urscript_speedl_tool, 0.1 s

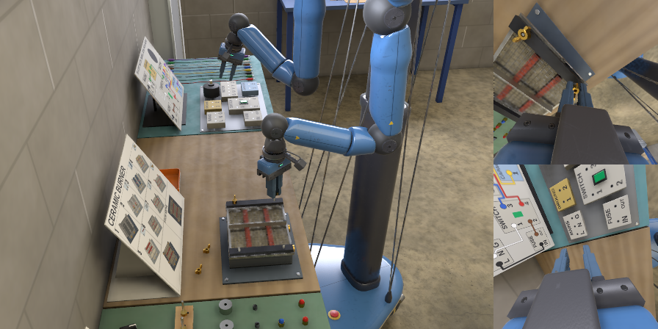R -97 790 1802, -25 95 16, 96 27 -8, 29. L 62 901 1193, 0 100 0, 73 0 68, 13. Base. Camera 1841, -1 56 83, 100 2 0

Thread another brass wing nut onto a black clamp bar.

speedl(in_tool([0.000, 0.000, 0.000, 0.00, 0.00, 0.00]), a=5) # right
rq_move(176) # right
speedl(in_tool([0.000, 0.000, 0.027, 0.00, 0.00, 0.00]), a=5) # left
rq_move(254) # left
set_base([0.000, 0.000, 0.00])
